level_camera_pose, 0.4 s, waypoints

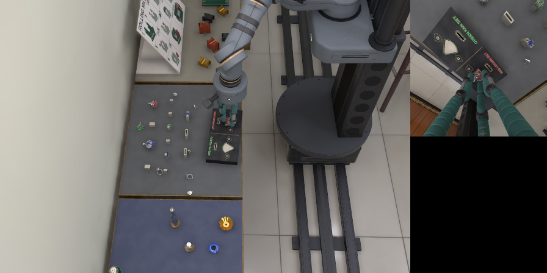R 41 1306 911, 0 100 0, -99 0 11, 23. Base. Camera 1345, -2 84 54, 100 3 0
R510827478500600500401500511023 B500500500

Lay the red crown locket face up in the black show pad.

R510829478500600500401500511018
